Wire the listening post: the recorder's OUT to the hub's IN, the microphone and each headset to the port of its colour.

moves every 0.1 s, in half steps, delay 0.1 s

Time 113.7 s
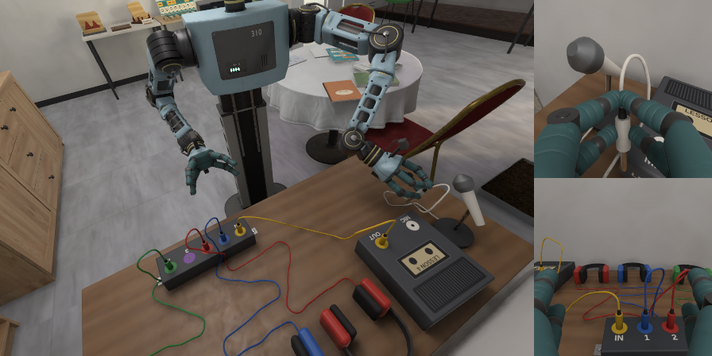C543 R453620378550497414414500450112t519434631i519566631m481566631r481434631e384605488 L593630365577530443442493419000t519502631i519493632m481488631r481512630e582567452

L465488432476506452500
L477504459482504465500
L487512480487502475500e450552485
L494512494e472538496
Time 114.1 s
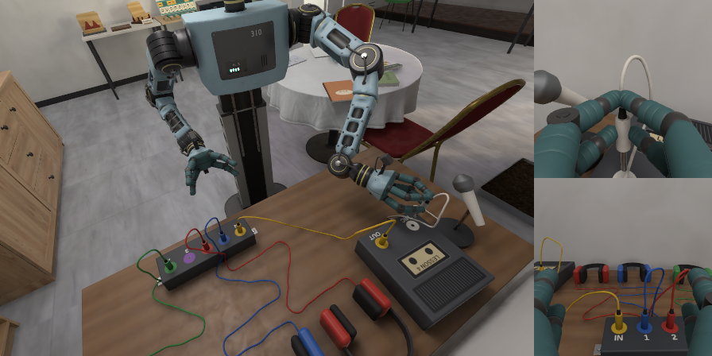C543 R453620378550497414414500450112t519434631i519566631m481566631r481434631e384605488 L588627353579502439439499421000t519502631i519493632m481488631r481512630e568575441

hold
hold
hold
hold
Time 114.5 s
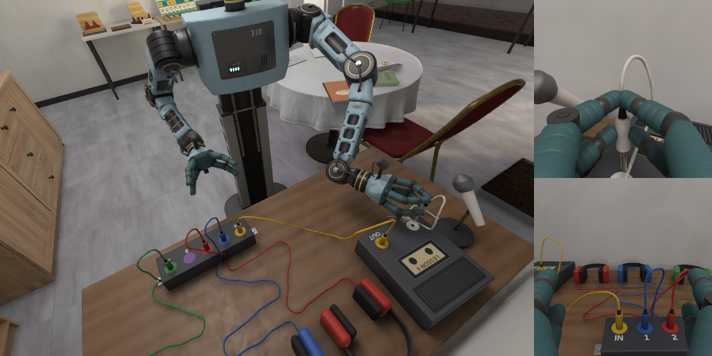C543 R453620378550497414414500449112t519434631i519566631m481566631r481434631e384604488 L587629353579497439439500421000t519502631i519493632m481488631r481512630e564580441

hold
hold
L502498504
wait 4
L502510501
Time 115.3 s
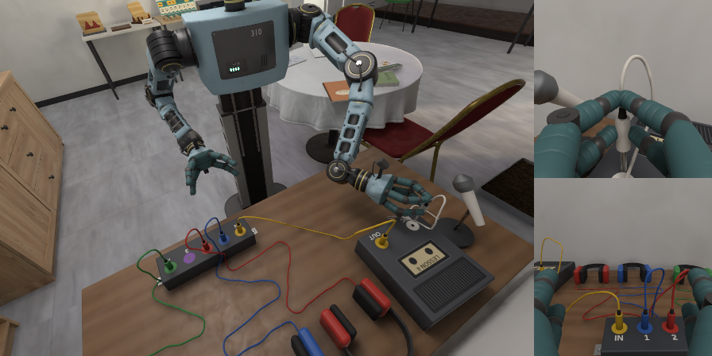C543 R453620378550497414414500449112t519434631i519566631m481566631r481434631e384604488 L588629353579497439439500421000t519502631i519493632m481488631r481512630e565580441

L503522502
L503530502
L501530503
L499526502
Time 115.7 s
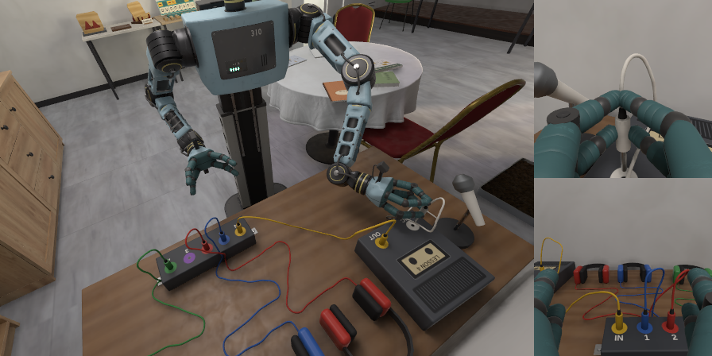C543 R453620378550497414414500449112t519434631i519566631m481566631r481434631e384604488 L588633353579497439439500421000t519502631i519493632m481488631r481512630e562583441

L498520503
L497518505
L495516504
L495518504
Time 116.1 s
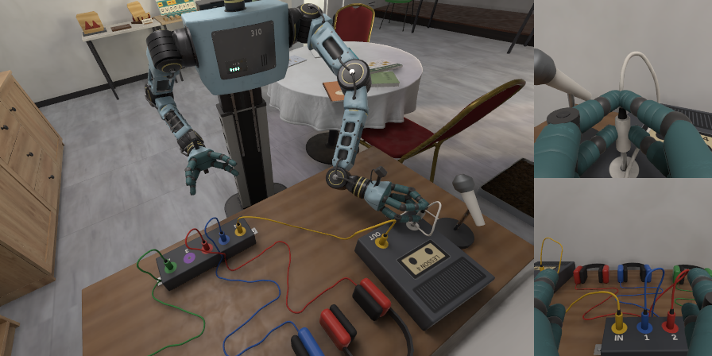C543 R453620378550497414414500450112t519434631i519566631m481566631r481434631e384604488 L588636353579497439439500421000t519502631i519493632m481488631r481512630e561585441

L496522502
L497526501
L500534500
L503536499r500460469
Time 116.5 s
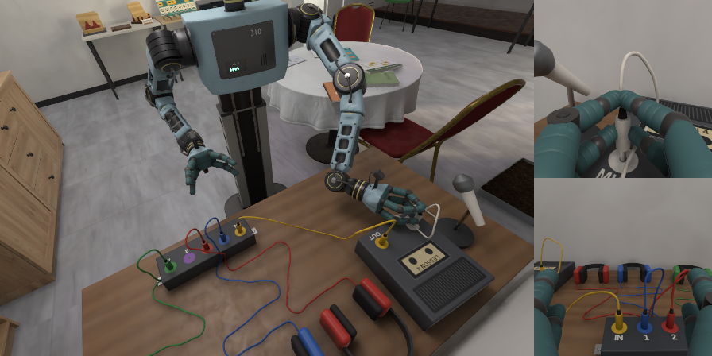C543 R453620379550497414414500449112t519434631i519566631m481566631r481434631e384604488 L587639353579496439439500421000t519502631i519493632m481488631r481512630e557589441

L503538499e473536509
L504538500e476532508
L504530500e481526507
L504522500
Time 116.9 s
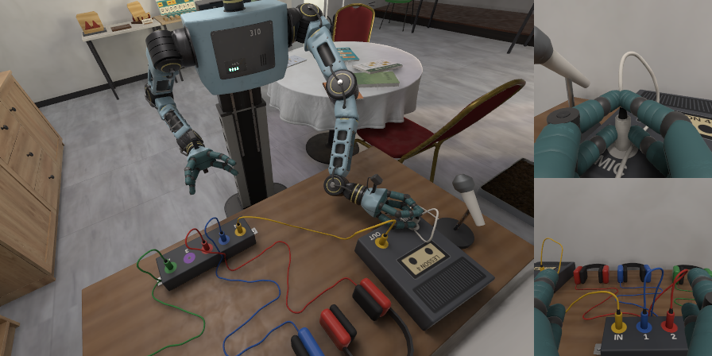C543 R453620379550497414414500450112t519434631i519566631m481566631r481434631e384605488 L587642353579496439439500421000t519502631i519493632m481488631r481512630e553593442

hold
hold
hold
L504510500
L502500501
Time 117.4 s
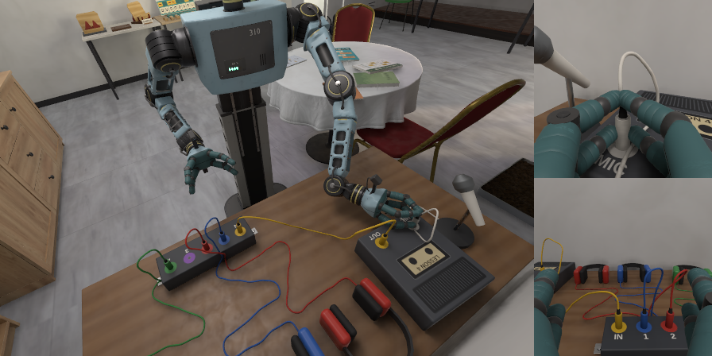C543 R452620379550497414414500450112t519434631i519566631m481566631r481434631e384604488 L587643354579495439439500421000t519502631i519493632m481488631r481512630e552594442

L502496501
L502494501t499471478i500542463r500460470
Lt499481486i500533475m500531479r500469480
Lt499501496i500509492m500511494r500489494
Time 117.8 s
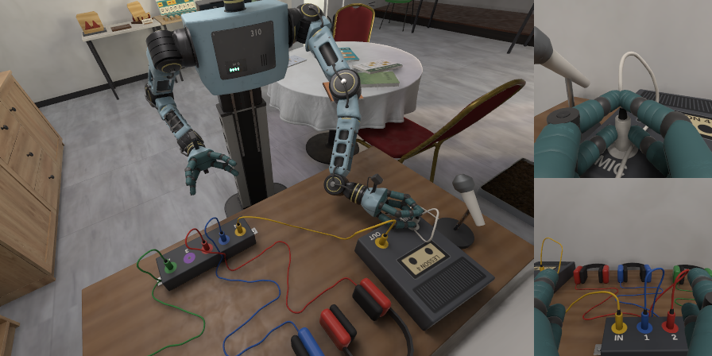C543 R453620378551497414414500449112t519434631i519566631m481566631r481434631e384605488 L587642353579497439439500421000t519502631i519493632m481488631r481512630e556592442

Lt500516500i500490499m500494500r500505500
Lt500517501i500487500m500492501r500508501
L501496503t500515502m500492501r500508501
Lt500506501
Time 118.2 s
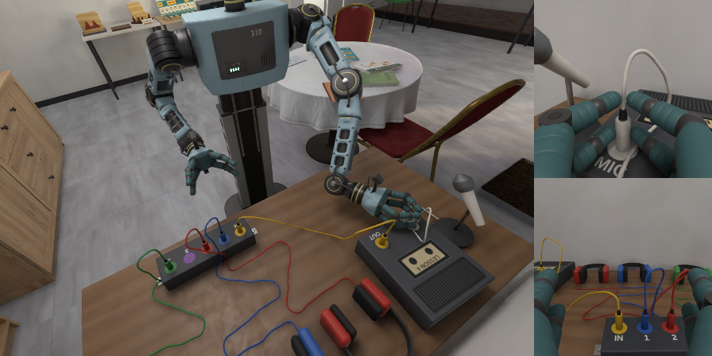C543 R453620378550497414414500449112t519434631i519566631m481566631r481434631e384604488 L587642353579497439439500421010t519514630i519488630m481484631r481516630e556591442

Lt500501500m500498500r500502500
hold
Lm500501500r500499500
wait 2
L490500512t500501500i500499500m500499500r500501500
L477498521r500501500
